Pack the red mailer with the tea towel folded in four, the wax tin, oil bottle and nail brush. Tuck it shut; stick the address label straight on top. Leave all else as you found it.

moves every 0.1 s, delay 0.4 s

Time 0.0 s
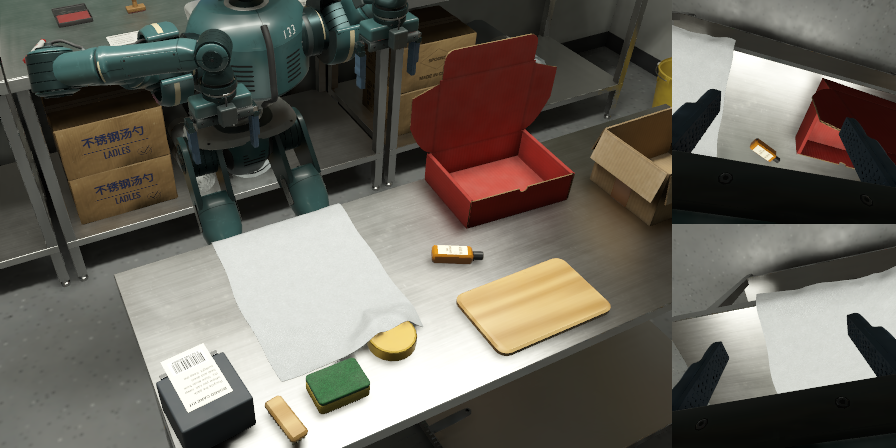C542 R446705532501600500588500548110e372661533 L526684569500600499588501547110e559642635

hold
R500497500 L500497500
R500490500e500491500 L500490500e500491500
R500482500e500482500 L500482500e500482500
R500477500e500477500 L500477500e500477500
R500477500e500478500 L500477500e500478500
R500480500e500479500 L500480500e500479500
R500487500e500484500 L500487500e501484500
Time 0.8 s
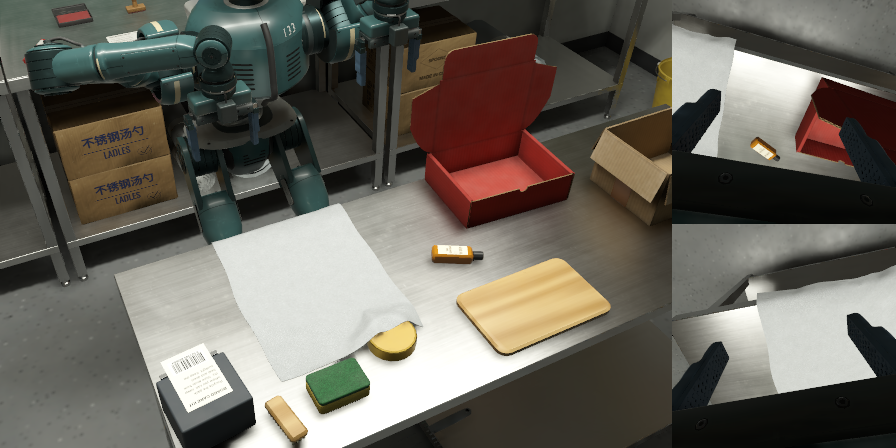C542 R446701532501600500588500548110e372659533 L526681569500600499588501547110e559641635

hold
hold
L500501500
hold
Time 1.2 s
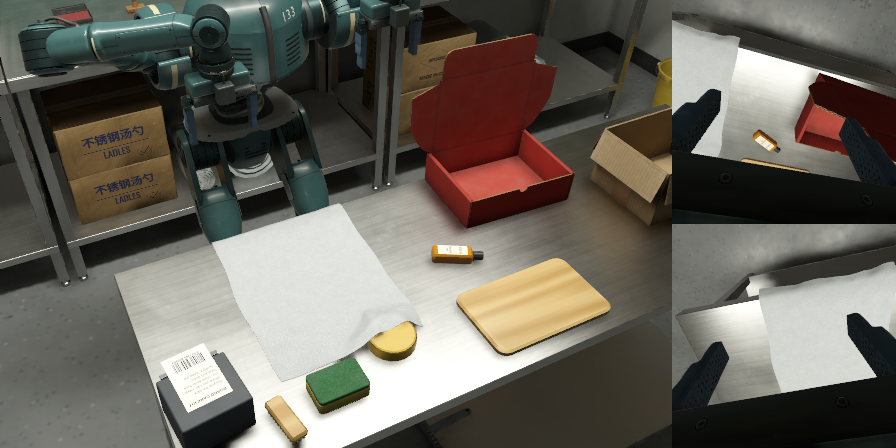C542 R446692532501600500588500548110e372650533 L526672569500600499588501547110e559631635

hold
R506503498501503500460 L502504504500498500460
R513507496502506500460 L505509509500495500460
R525513492504512501460 L510518517500491500460
R535518489505517501460 L514525524500487500461
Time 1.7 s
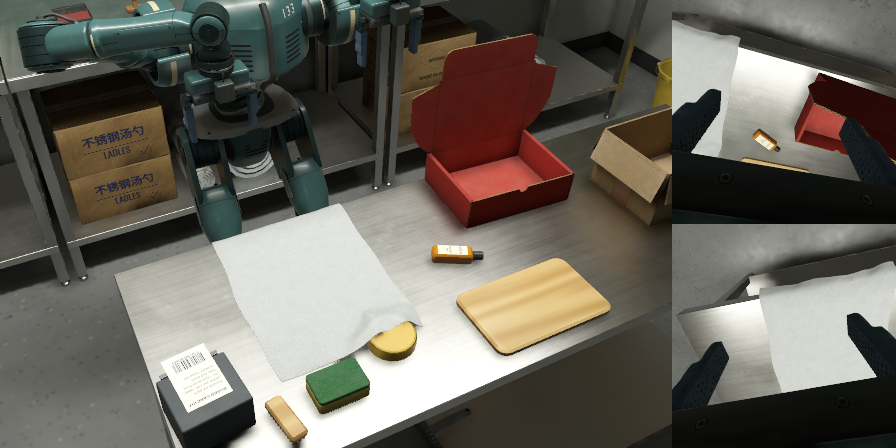C542 R446692532501600500588500548110e372648533 L526671569500600499588501547110e559630635

R543521486506520501460 L518531529500484500500
R546523485507521501464 L519534531500482500500e516519534
R547523485507522501500 L519535532501482500500e515521535
R546523485507522501500 L519535533501482500500e514526534
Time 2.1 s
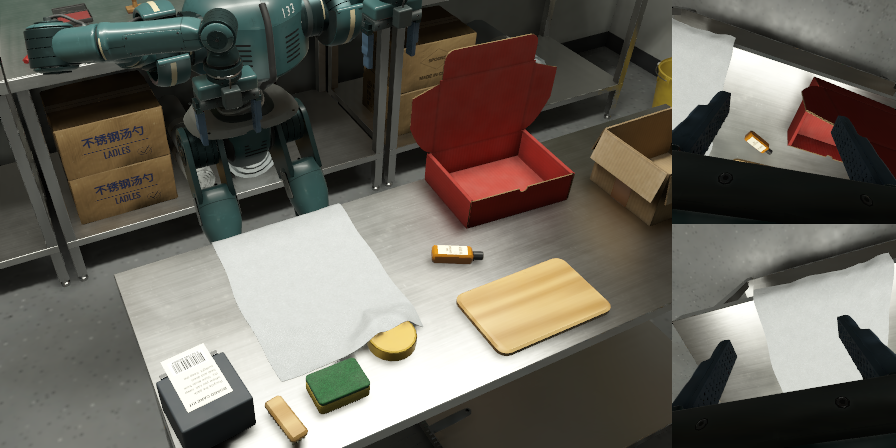C542 R451695530500600503592499540090e377648531 L528675573500600499584501554090e562632639

R544522486506521500500 L519535533501482500500e516535534
R540520487506519500500 L518534532500482500500e515542533
R530514490504515500500 L517532530500483500500
R519509494502509500500 L515529527500485500500
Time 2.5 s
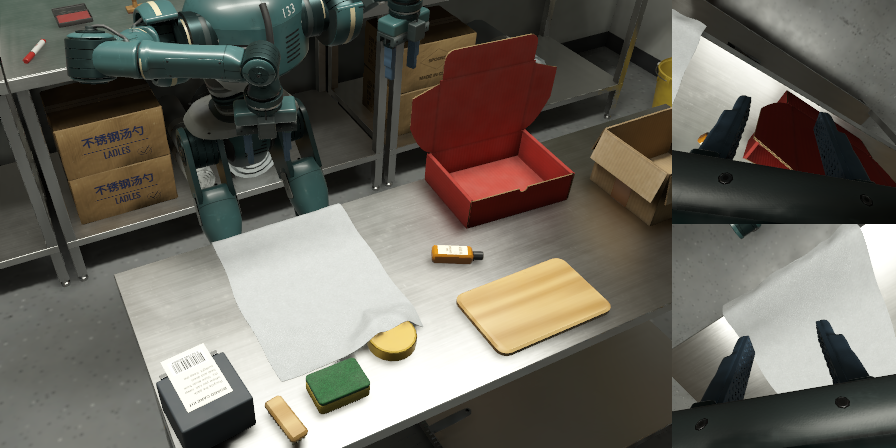C542 R470704524500599513599498510054e396650526 L536689585500600499568501573060e568640653

R509504497501504500500 L511521520501490499500
L507513512501494499500
L503506506501497500500
hold
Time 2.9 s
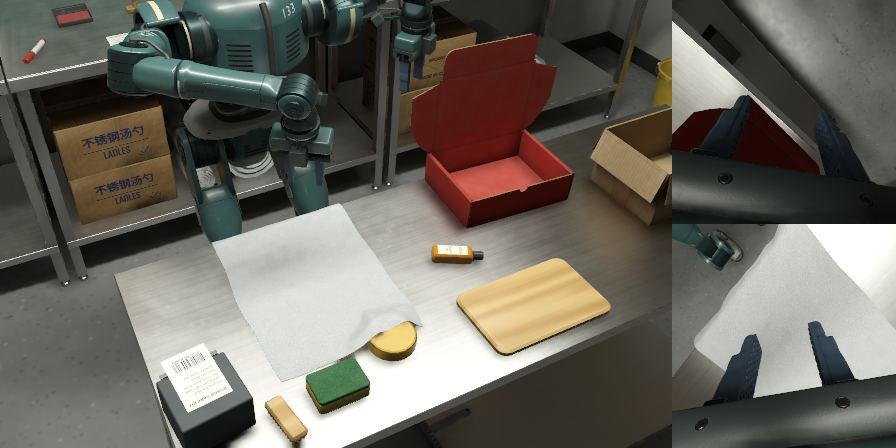C542 R487712519504598521598500483045e412655524 L543704599500600499547501588060e574656667

L500499500500500500500
hold
hold
L500500500
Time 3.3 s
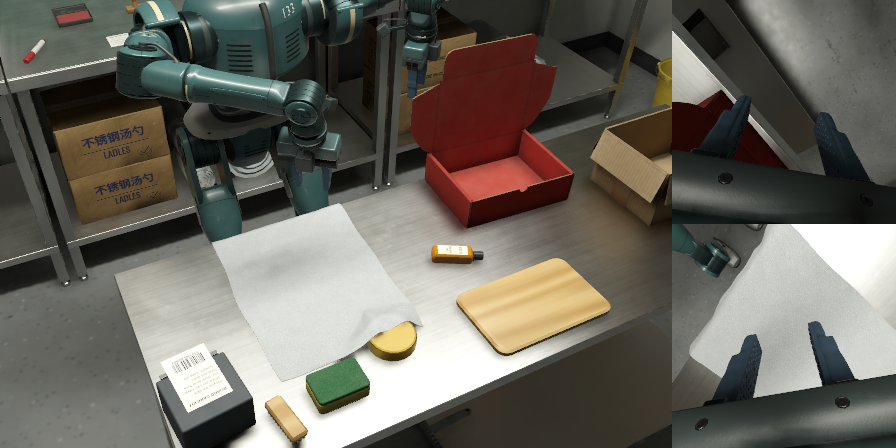C542 R489713518504597522598501479045e414656524 L547711605500600500537500593060e575665674

B501500503
B504500512
B509499526
B514499540
B518499552
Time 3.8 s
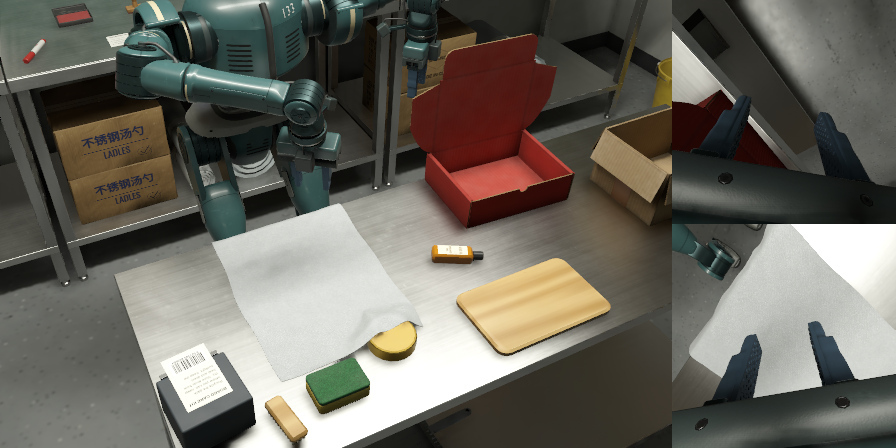C542 R489713518504597522598500479045e414656524 L547711605500600500537500593060e575665674

B521500561
B523500569
B525500574
B526500577
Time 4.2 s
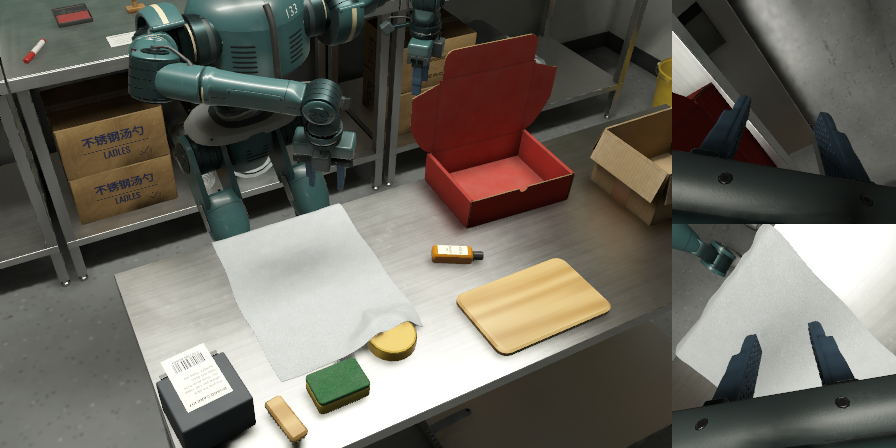C542 R498713519503597522599500486045e423656520 L550711609500600500531500595060e573665680

B526500577
B525500574
B523499569
B520499561
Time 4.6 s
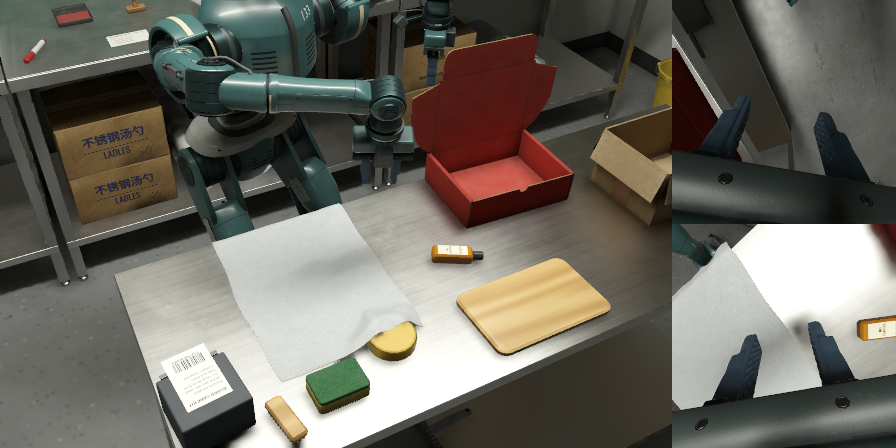C542 R525713523498597522600500506045e451656509 L558711622500600500511500599060e567665696

B517499551
B513500539
B509500526
B504500512
